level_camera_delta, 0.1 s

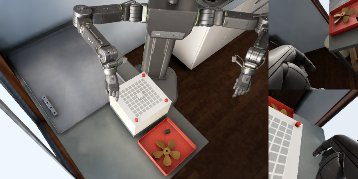R -47 919 543, 0 100 -2, 21 -2 -98, 41, tips 13 3 104, 13 76 106, 5 36 62, -9 34 55, -18 33 50. L 554 932 578, 0 100 0, 30 0 95, 24, tips 12 -14 104, 12 -65 105, 6 -37 62, -8 -34 55, -18 -33 50. Base. Camera 1138, 4 85 52, 100 -5 0

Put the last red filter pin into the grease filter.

R450492548502500500499t499500500i500500499m500500499r500500499l500500500 L500500500500500500501t500500500i500499500m500500500r500500500l500500500 B500500500
